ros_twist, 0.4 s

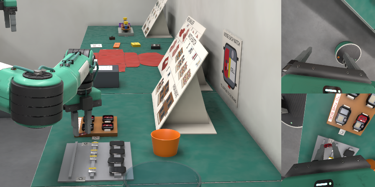R 435 -308 50, -1 0 -100, 100 9 -1, 27. L 429 544 241, 0 0 -100, 0 -100 0, 110. Base. Camera 20 -1449 537, 45 84 -30, 88 -47 0

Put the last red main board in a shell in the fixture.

right_twist: {linear: {x: 0.116, y: 0.201, z: -0.005}, angular: {x: -0.02, y: 0.00, z: -1.07}}
right_gripper: {position: 0.022}
left_twist: {linear: {x: 0.000, y: 0.002, z: -0.001}, angular: {x: 0.00, y: 0.00, z: 0.00}}
left_gripper: {position: 0.110}
cmd_vel: {linear: {x: 0.000, y: 0.000}, angular: {z: 0.000}}
